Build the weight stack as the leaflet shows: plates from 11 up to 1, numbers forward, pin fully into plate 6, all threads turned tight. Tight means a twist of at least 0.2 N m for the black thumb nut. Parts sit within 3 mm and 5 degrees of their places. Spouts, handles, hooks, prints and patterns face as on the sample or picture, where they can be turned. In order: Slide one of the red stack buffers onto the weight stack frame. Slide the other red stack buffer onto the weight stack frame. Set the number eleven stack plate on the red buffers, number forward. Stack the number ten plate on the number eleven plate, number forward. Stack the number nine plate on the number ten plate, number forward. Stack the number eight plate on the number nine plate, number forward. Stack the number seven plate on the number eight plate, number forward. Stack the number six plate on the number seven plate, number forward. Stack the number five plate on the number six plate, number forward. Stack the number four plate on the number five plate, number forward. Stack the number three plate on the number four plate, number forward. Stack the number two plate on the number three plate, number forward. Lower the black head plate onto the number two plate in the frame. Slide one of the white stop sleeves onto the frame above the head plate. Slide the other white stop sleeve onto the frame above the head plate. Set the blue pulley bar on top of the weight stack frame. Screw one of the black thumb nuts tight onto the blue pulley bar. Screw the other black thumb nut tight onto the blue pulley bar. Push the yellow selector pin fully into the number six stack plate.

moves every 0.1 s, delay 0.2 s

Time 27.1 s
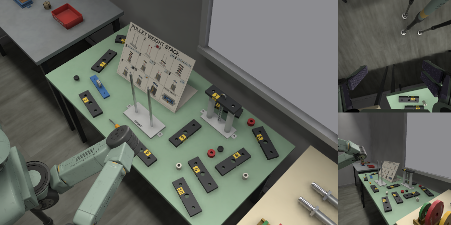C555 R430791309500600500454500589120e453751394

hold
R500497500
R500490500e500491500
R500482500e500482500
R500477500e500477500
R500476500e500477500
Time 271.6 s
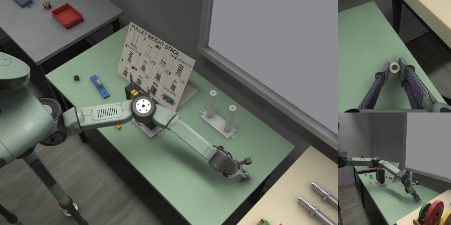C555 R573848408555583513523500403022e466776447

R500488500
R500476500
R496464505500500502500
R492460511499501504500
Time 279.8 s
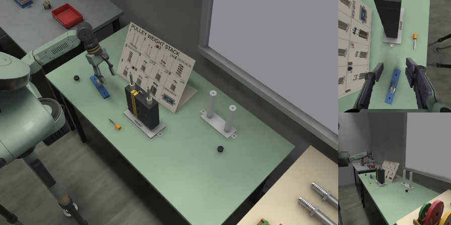C555 R411817527520595478427500432055e322781497

R473536526504510503500
R481531518503507502500
R490525510
R496517504502501501500
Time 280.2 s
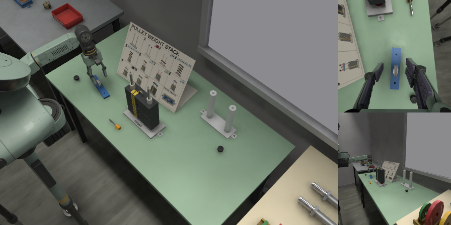C555 R400831537513597481417500444055e320785495

R499509501
hold
hold
hold
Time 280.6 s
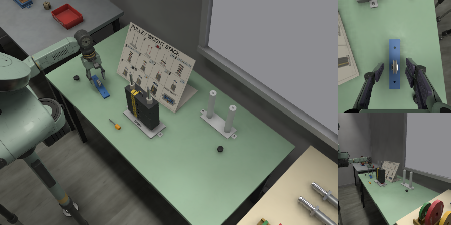C555 R398837539512598482416500445055e320787494

R501508499
R501516499
R501521499
R500519500
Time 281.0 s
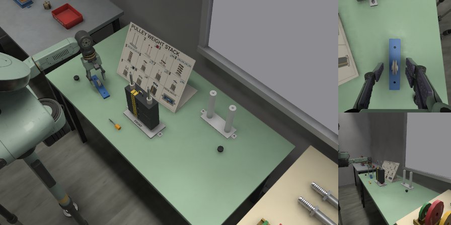C555 R398840538512598482416500445055e320788494

R500518499
R500516499
R500511500
R500505500
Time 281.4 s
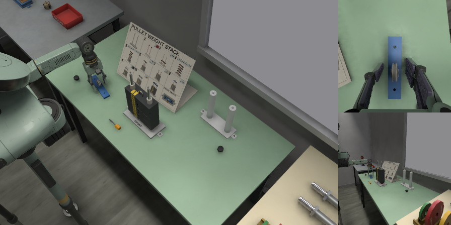C555 R398848538512598483416500445055e320792493

hold
R500500500500500500460
R500500500500500500460
R500500500500500500460
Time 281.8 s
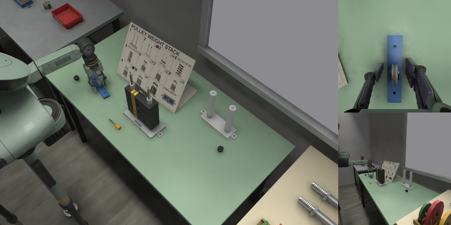C555 R398849538512598483416500445055e320792493

R500500500500500500460
R500500500500500500460
R500500500500500500464
hold
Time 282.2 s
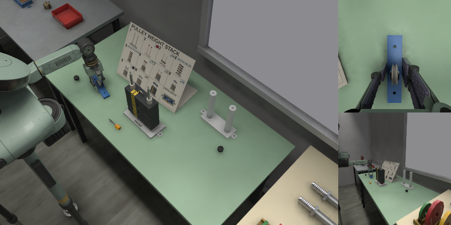C555 R398849538512598483416500445036e320792493

hold
hold
hold
hold
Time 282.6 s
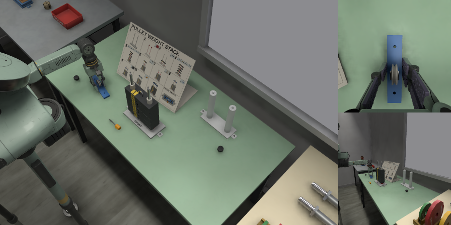C555 R398849538512598483416500445035e320792493

hold
R500490500
R501478498
R506465490
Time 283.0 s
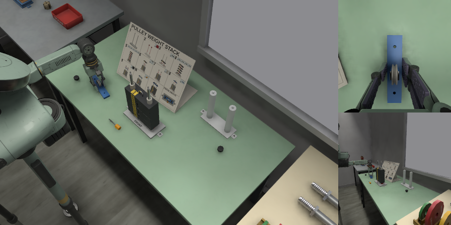C555 R398848538511598482416500445035e320792493

R512457480500499500500
R518456470500497500500e500484502
R523457461500496500500
R526459457499496500500
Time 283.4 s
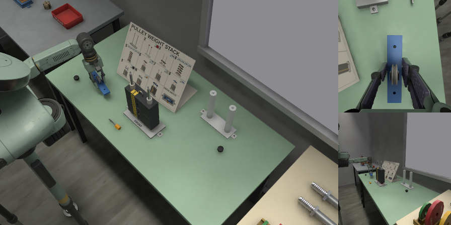C555 R403832531512598483417500444035e319785494

R527459457499497500500
R527458459499497500500
R527456459
R526457462499498499500
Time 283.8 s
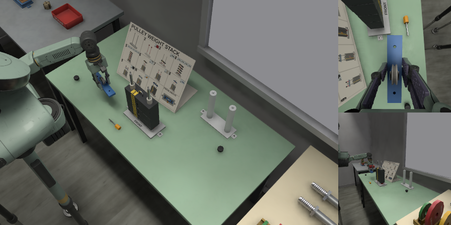C555 R414815513512598484421500439035e322776497

R528455462
R528454464500499500500
R529453464500499500500
R529454466
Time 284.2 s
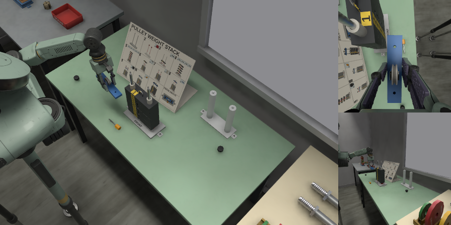C555 R425796497513598484422500438035e331763502

R531453468499498499500
R535454473
R540455479499498499500
R542463490499497500500
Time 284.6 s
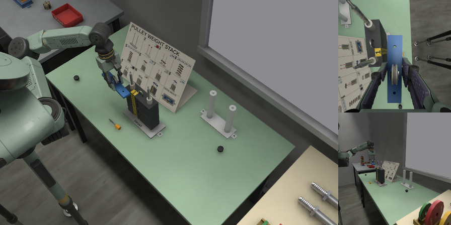C555 R438777484513598485423500436035e346748506

R543470501500496500500
R538484508500496499500
R531496511500497499500
R519506509501498499500e513497501
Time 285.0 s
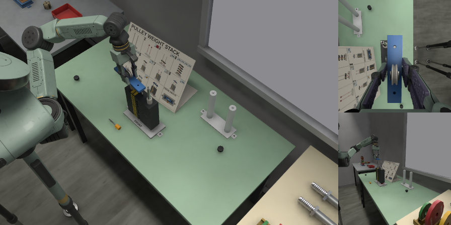C555 R455765482513598484426499433035e363737506

R509510505e503500501
R502508501
hold
hold
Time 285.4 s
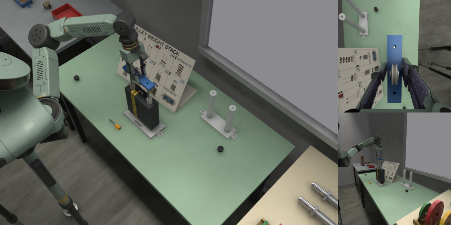C555 R460768485514598485427500431035e367737507

hold
hold
R500505500e500507500
R500508500e500509501
R501508500e500506501
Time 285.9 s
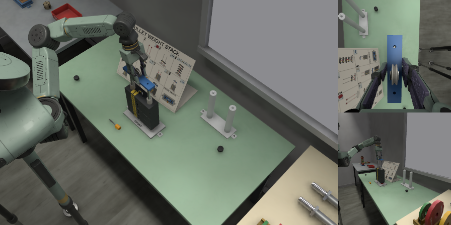C555 R460769485515598485427500431035e367738507

R500505500e499501501
R500506500e499502501
R500507500e498503501
R500508500
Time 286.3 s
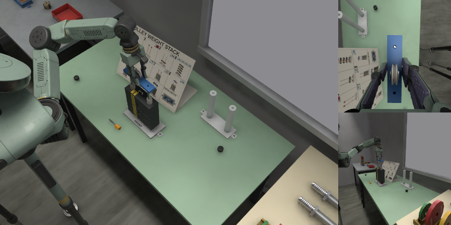C555 R460772485514598485427500431035e366740507

R500507500
R500504500
hold
hold
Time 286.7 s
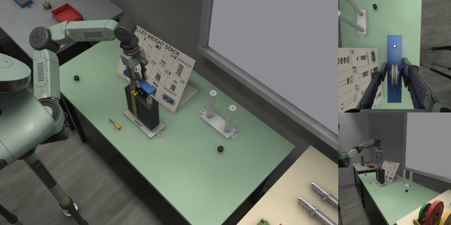C555 R460774485515598485427501431035e366740508

R500504500499500500513
hold
hold
hold
hold
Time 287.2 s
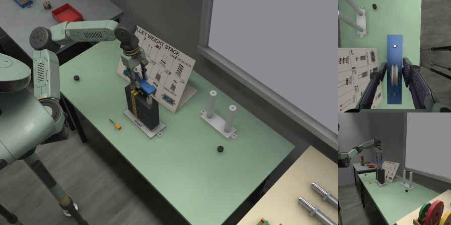C555 R461775485514598485427500431046e366741508

hold
R500494500
R500484500
R500473500
R500468500
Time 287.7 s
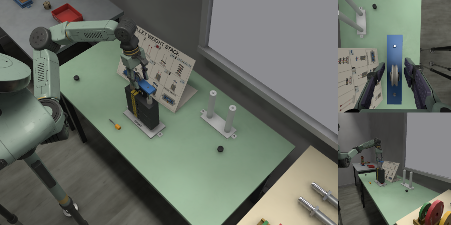C555 R460774485515598484427500431048e366740507

R498466501501498500500
R494470504501494501500
R487480511500485501500e491498498
R477492519501473501500e475502497
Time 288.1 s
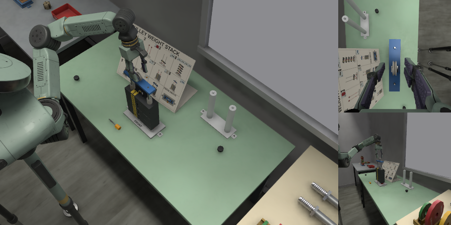C555 R460760485515598486429501430048e367734504

R467504527501463502500
R459512532501456502500e451500487
R457518533500454503500e454508489
R456523534500452503500e455508486
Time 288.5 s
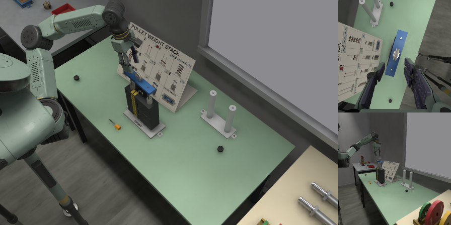C555 R449758494517598493464500407048e353734501

R458526532500453503500e462512489
R457528530500452503500e464510486
R457531530499452503500e465506482
R457533529499452502500e469513486
